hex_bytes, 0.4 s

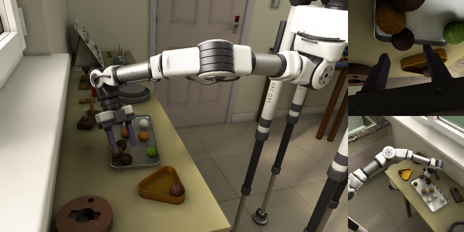R -128 484 676, 33 85 -41, 78 0 63, 53. Camera 1352, 3 48 88, 100 -6 0

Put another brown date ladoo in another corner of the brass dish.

80F7FF7FE7FC7F2805855
